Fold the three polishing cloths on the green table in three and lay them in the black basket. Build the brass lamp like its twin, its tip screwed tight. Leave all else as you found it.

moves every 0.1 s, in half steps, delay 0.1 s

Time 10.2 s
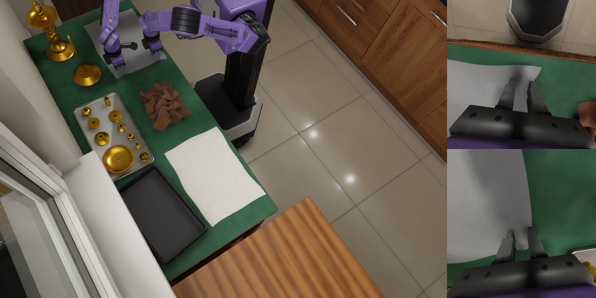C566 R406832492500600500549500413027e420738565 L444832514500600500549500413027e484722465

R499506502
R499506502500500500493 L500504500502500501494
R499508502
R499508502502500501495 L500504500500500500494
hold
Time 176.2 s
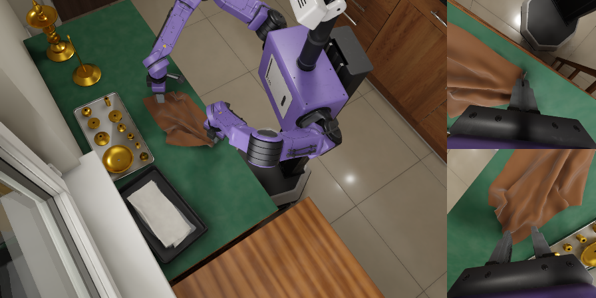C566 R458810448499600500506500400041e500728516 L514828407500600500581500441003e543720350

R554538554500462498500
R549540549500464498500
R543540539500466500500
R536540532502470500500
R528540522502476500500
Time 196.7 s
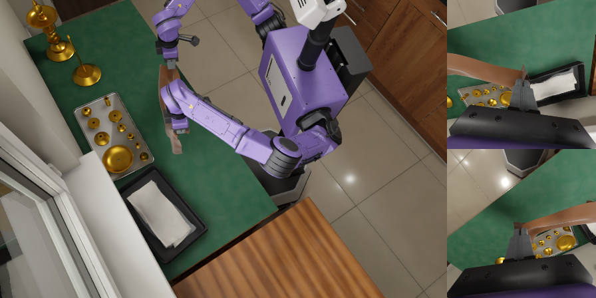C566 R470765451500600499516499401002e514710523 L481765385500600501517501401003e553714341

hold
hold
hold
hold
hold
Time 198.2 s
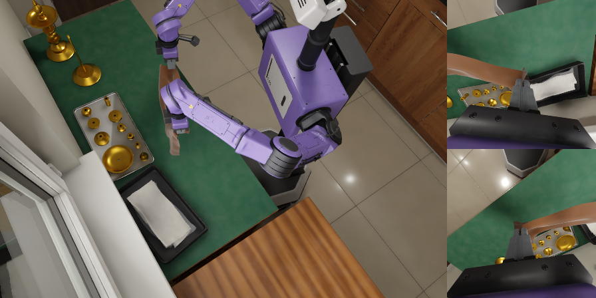C566 R470765451500600499516499401002e514710523 L481765385500600501517501401003e553714341

hold
hold
hold
B500500501
B500500510
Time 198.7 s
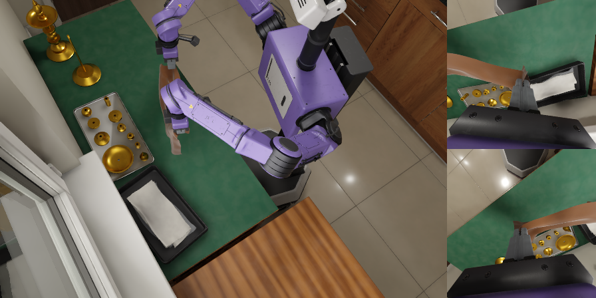C566 R470765451500600499516499401002e514710523 L481765385500600501517501401003e553714341

B500500525
R500500498 L501500496 B500500543
B500500558
R500500494 B500500568
R502498494 L503500497 B500500573
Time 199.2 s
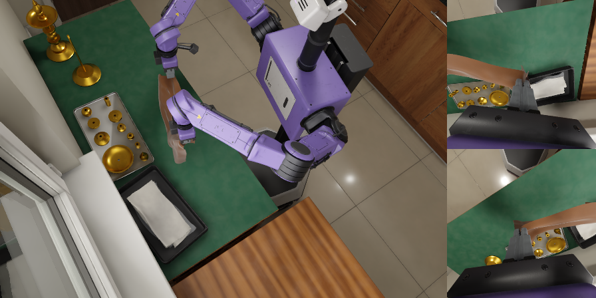C566 R470765438500600499526499403002e506710514 L487765374500600500527500404003e563714337

B500500573
R502498501500498500500 L502498501 B500500569
B500500560
R499500502 B500500546
L499500502 B500500529
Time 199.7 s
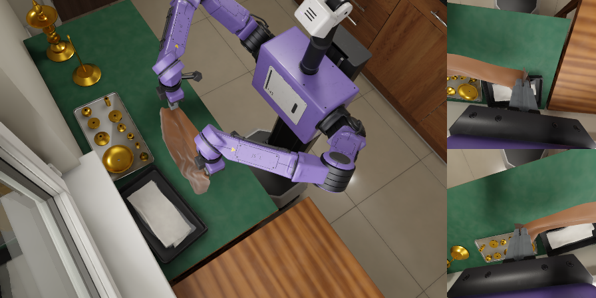C566 R475765406500600500549500413002e492710489 L508765348500600501549501413003e590714331

R498500503 L498500503 B500500512
R498500506 L496500507
R498500506
hold
L501500498
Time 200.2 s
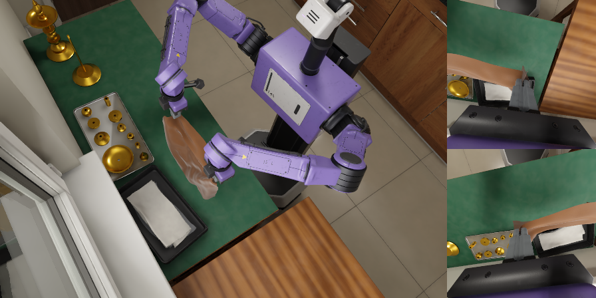C566 R476765401500600499554499416002e489710484 L512765344500600501553501415003e595714331

hold
hold
hold
hold
hold
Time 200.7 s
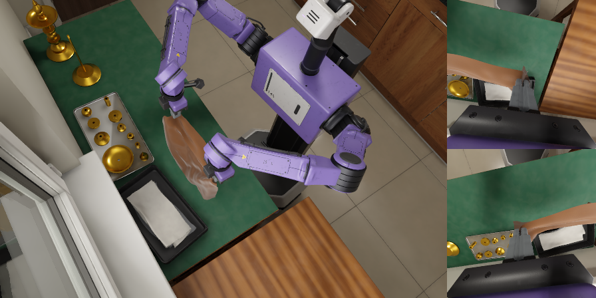C566 R476765401500600500554500416002e489710484 L512765344500600501553501415003e595714331

hold
hold
hold
hold
hold
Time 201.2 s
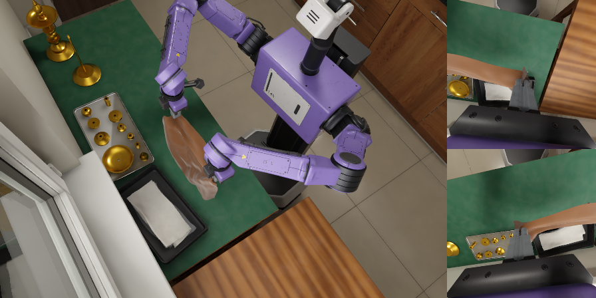C566 R476765401500600500554500416002e489710484 L512765344500600501553501415003e595714331

hold
R492512494 L493510495
R481524489 L484524491
R468540483 L473540486500498500500
R463550480500498500500 L468550483
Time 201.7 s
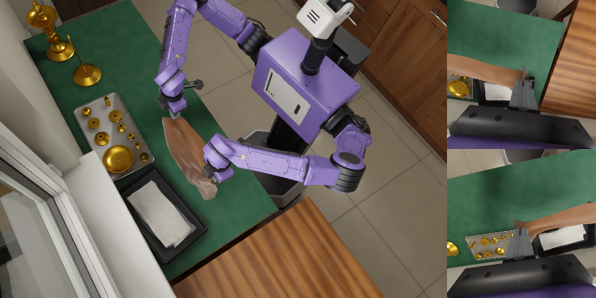C566 R475767400500600500554500416002e489711483 L511767344500600501553501415003e594714331

R466556482 L471554485
R476556486 L478554490497498501500e477528494
R487552494 L487552498
R493550500499498502500 L493550503
R494546508 L494546508
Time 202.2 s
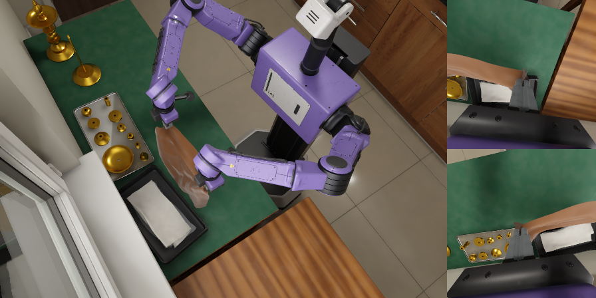C566 R469778396501600500554500416002e485715478 L505778341500600500555500416003e589720330

R493540514 L494540513
R495532525 L495534525
R494528537 L496528538
R496524548 L496522548
R496520555 L496520555e484504509
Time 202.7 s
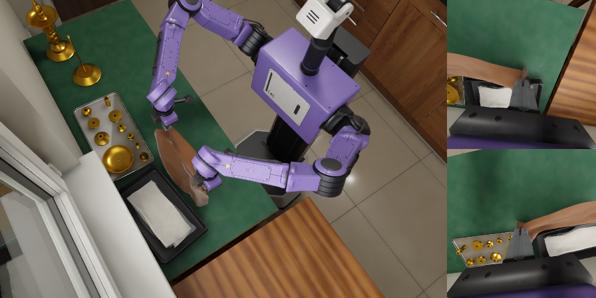C566 R468787400500600500555500417002e483719482 L504787345500600500555500416003e586722330

R502520554 L499522555
R504524551 L502524550
R510526546503502499500 L507526543
R513530545 L509528540502502501500
R518530541 L515530539
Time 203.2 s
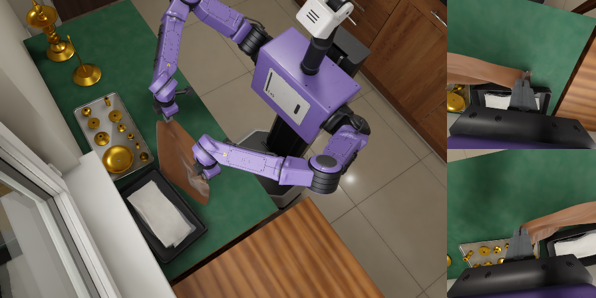C566 R468792412500600499555500416002e483722493 L504792356500600499555499416003e583723332

R522532539500502500500 L517532536
R526534532 L523534530
R531538529 L528538526e506508492
R535540526 L534540525e508510488
R538542526 L538542526
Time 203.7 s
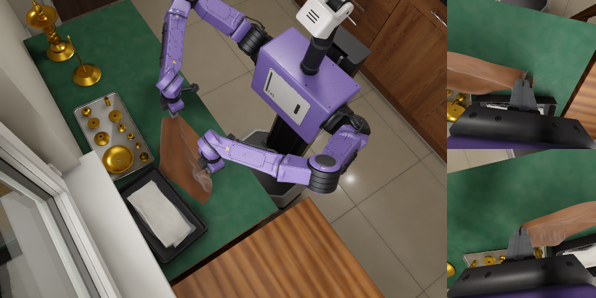C566 R473799420500600500554500416002e483726501 L508799364500600500554500416003e583723332

R538542526 L540542527
R539544524 L541544525
R539544524 L541544525
R539544524 L539544524e503510492
R537542523 L539542524501500498500e500512493
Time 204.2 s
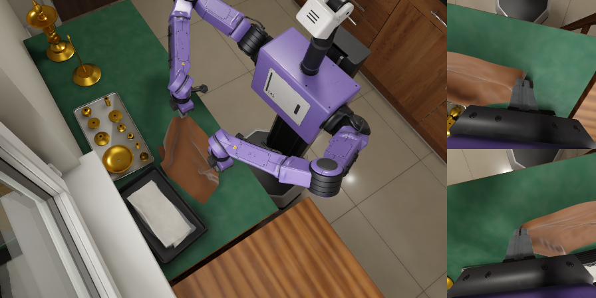C566 R481809425500600500554500416002e484731506 L516809369499600500554500416003e585724330

R537540523 L537542523
R536538522 L536538522
R536538522 L536538522
R536538522 L536536522
R536538522 L535538519e497510498
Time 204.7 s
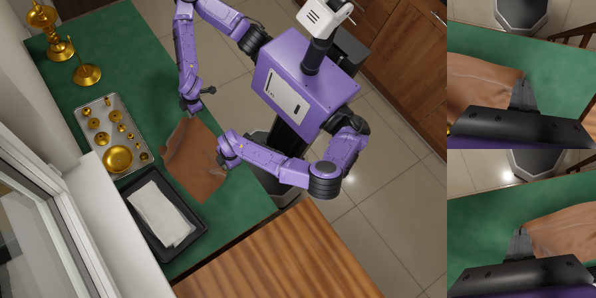C566 R489818430500600500554500416002e484735509 L524818374500600500554500416003e585726329

R534536521 L534536521e495512497
R533536520 L533536520
R533534520 L533536520
R531534519 L532534517
R528528516 L528528516
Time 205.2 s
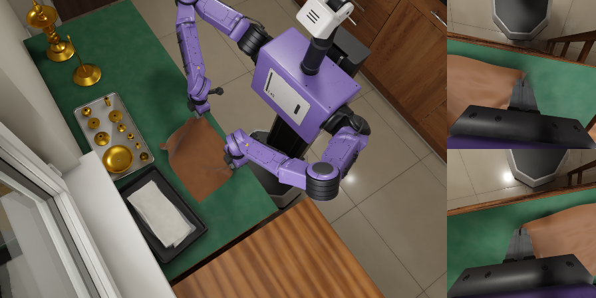C566 R496826435500600500554500416002e483738511 L532826379500600500554500416003e584728329

R521520512 L521520512
R511510505
hold
hold
hold
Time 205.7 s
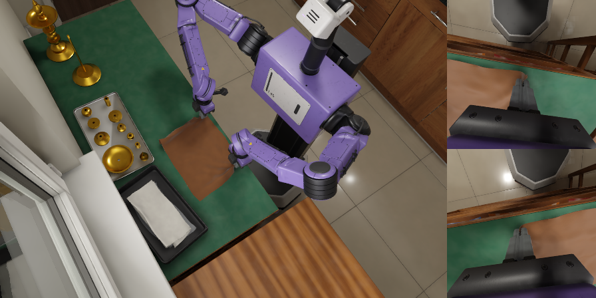C566 R500830437500600500554500416002e483740511 L536830381500600500554500416003e583728330

hold
R502502501 L500502500
R502504501 L500504500
R502506501 L500506500
R500506500 L501508498
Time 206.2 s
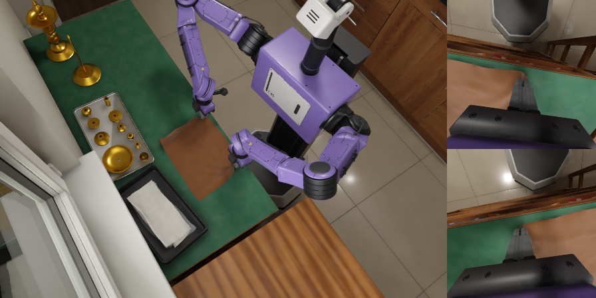C566 R501831437500600500554500416002e483740511 L536830381500600500554500416003e583728330

R500506500 L501508498
hold
L500502500
hold
hold
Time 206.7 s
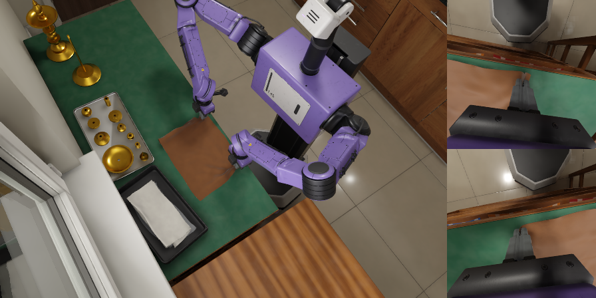C566 R501832437500600500554500416002e483740511 L536832381500600500554500416003e582729330

hold
R500502500
L500502500
R500504500
R500504500500500500510 L500504500499502502511
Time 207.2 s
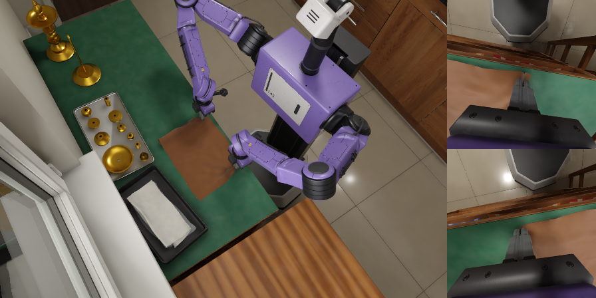C566 R501832437500600500554500416002e483740510 L536832381500600500554500416003e582729330

R498502503 L502502497
R495502507500502500508 L506502492500500500507
R493502510 L508502488
R493502510500500500507 L508502488498500499507
R493502510 L507502490
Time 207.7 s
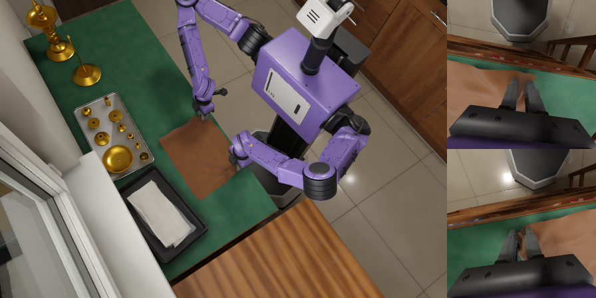C566 R500832438500600500553500415020e483741512 L537832380500600500554500416020e583729329

R493502510503500499507 L506502492498500499507
R493504510 L506500492500500500500
R494504508502500501507 L506502492500500500507
R494502508500500500500 L507502490
R495502511500500500505 L504502491500500500505
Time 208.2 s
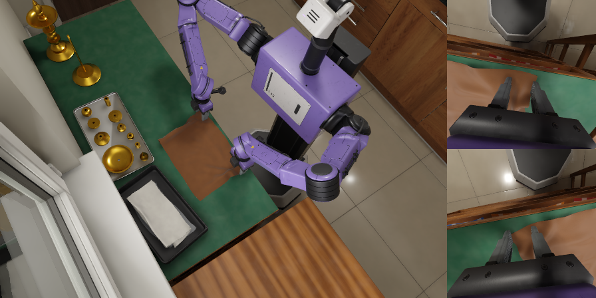C566 R499832440500600500553500415041e485742514 L538832378500600500553500415041e584728328

R493502510 L504502491
R494504508 L503500492
L505500493
hold
hold
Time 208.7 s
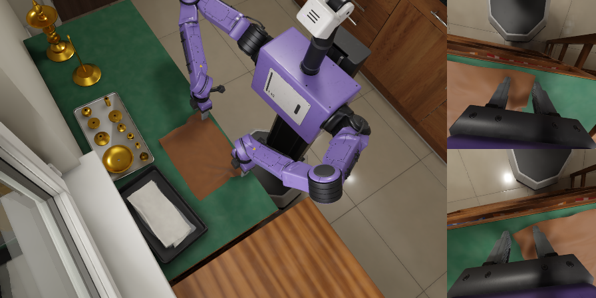C566 R498832441500600500553500416047e486744517 L539832377500600500553500415046e586728327

hold
R498498503 L499496502
R496492502 L498492499
R494484498 L497484501
R493474493502500501500 L497480501501500498500
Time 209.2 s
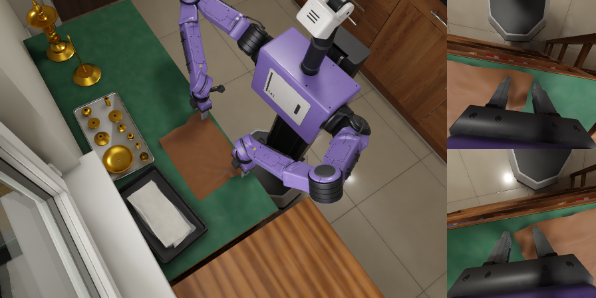C566 R498832441500600500553500415046e486744518 L539832376500600500553500415046e586728327

R488464482 L497476505
R482458473 L493474507
R472452456 L485474514
R465450445 L479474520e488492514
R461452430 L476478525e482496516
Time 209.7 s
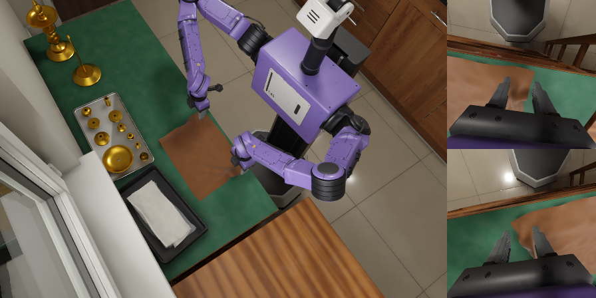C566 R495824437500600501553501415046e485739515 L538826378500600500553500415046e587725328

R462460421 L475480526e480496518
R464474415 L476486527e476498520
R469488411 L476490527e476500520
R472498403 L478496526e476500520
R475500395 L478498526e475506519
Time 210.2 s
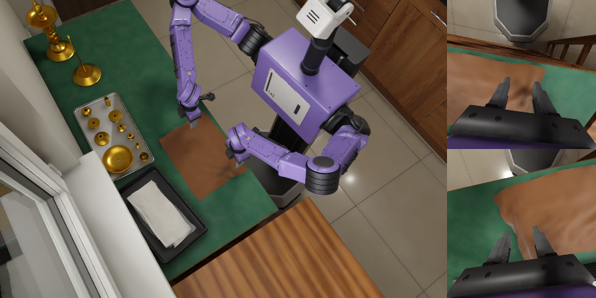C566 R486816420500600501553501415046e481729497 L532822383501600500553500415046e582724332

R478500390 L478498526500500500500
R484500389 L478498526
R493502396 L479498524
R501504403 L481500524
R508510414 L483502522
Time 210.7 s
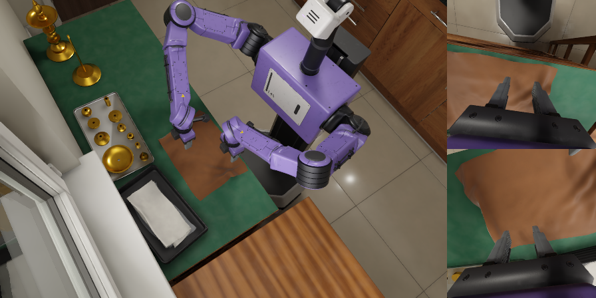C566 R482817397500600501553501415046e478728473 L527822389501600500553499415046e577724337

R512520419 L485504519
R517530422 L485508519
R519538426 L486510517
R518536442 L488512514e484514509
R515530460 L492510509e491512503
